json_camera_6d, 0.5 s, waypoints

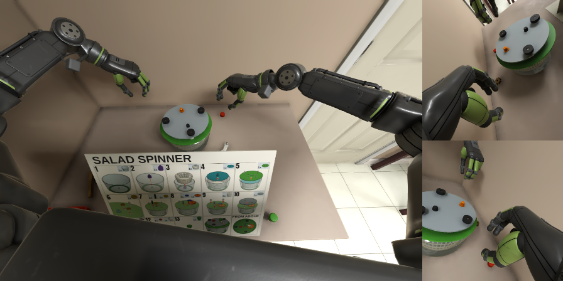R 54 -143 566, -39 48 79, -71 -70 7, 35, tips 15 22 125, 24 73 126, 6 72 125, -10 40 66, -21 39 60. L -277 -178 581, 0 55 83, -98 18 -12, 32, tips 15 -23 124, 24 -70 125, 6 -71 125, -10 -40 66, -22 -39 59. Base. Head 9 56. Camera 561, 0 -56 -83
{"right": {"position": [0.054, -0.143, 0.566], "rotation": [-0.582, 0.533, -0.614, -0.712, -0.699, 0.069], "gripper": 0.035, "thumb": [0.015, 0.022, 0.125], "index": [0.024, 0.073, 0.126], "middle": [0.006, 0.072, 0.125], "ring": [-0.010, 0.040, 0.066], "little": [-0.021, 0.039, 0.060]}, "left": {"position": [-0.277, -0.178, 0.581], "rotation": [0.215, 0.815, -0.539, -0.977, 0.181, -0.116], "gripper": 0.032, "thumb": [0.015, -0.023, 0.124], "index": [0.024, -0.070, 0.125], "middle": [0.006, -0.071, 0.125], "ring": [-0.010, -0.040, 0.066], "little": [-0.022, -0.039, 0.059]}, "base": [0.000, 0.000, 0.000], "head": [0.150, 0.978]}

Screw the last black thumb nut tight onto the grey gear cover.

{"right": {"position": [0.053, -0.172, 0.666], "rotation": [-0.654, 0.597, -0.464, -0.751, -0.585, 0.306], "gripper": 0.035, "thumb": [0.015, 0.022, 0.125], "index": [0.024, 0.072, 0.126], "middle": [0.006, 0.072, 0.125], "ring": [-0.010, 0.040, 0.066], "little": [-0.021, 0.039, 0.060]}, "left": {"position": [-0.278, -0.179, 0.581], "rotation": [0.215, 0.815, -0.539, -0.977, 0.182, -0.116], "gripper": 0.033, "thumb": [0.015, -0.023, 0.124], "index": [0.024, -0.070, 0.125], "middle": [0.006, -0.070, 0.125], "ring": [-0.010, -0.040, 0.066], "little": [-0.021, -0.040, 0.059]}, "base": [0.000, 0.000, 0.000], "head": [0.150, 0.978]}
